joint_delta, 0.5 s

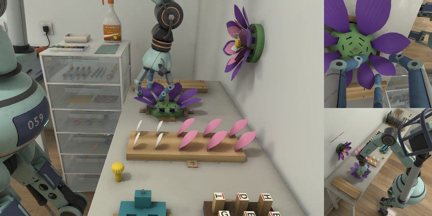R joints -23 34 112 8 37 -150, 356 196 59, -20 5 -98, -95 22 21, 59, tips 0 -38 146, 32 19 147, -33 19 146. Torso joints 290. Base. Camera 481 -534 365, -10 89 -44, 99 13 3

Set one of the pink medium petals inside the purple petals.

R523433516512530574482t500512500i490494500m510494500
